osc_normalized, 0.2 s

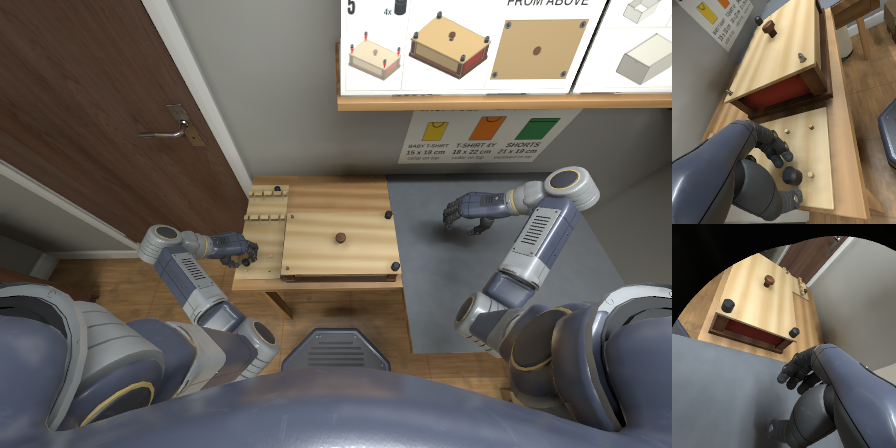R 416 -337 148, 0 0 -100, 38 92 0, 42, tips 15 18 124, 21 75 126, 4 76 126, -13 76 122, -27 78 110. L 367 278 33, 0 0 -100, -49 87 0, 33, tips 16 -23 125, 24 -70 126, 6 -71 126, -10 -40 66, -22 -39 59. Base. Head 0 60. Camera 99 0 724, 50 0 -87, 0 -100 0

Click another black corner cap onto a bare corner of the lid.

[0.000, 0.000, 0.000, 0.000, 0.000, 0.000, 0.12, 0.000, 0.000, 0.000, 0.000, 0.000, 0.000, 0.000, 0.000, 0.000, 0.000, 0.000, 0.000, 0.000, 0.000, 0.000, -0.001, -0.001, -0.020, 0.000, 0.000, 0.000, 0.34, 0.000, 0.000, 0.000, 0.000, 0.000, 0.000, 0.000, 0.000, 0.000, 0.000, 0.000, 0.000, 0.000, 0.000, 0.000, 0.000, 0.000, 0.000, 0.000, 0.000]
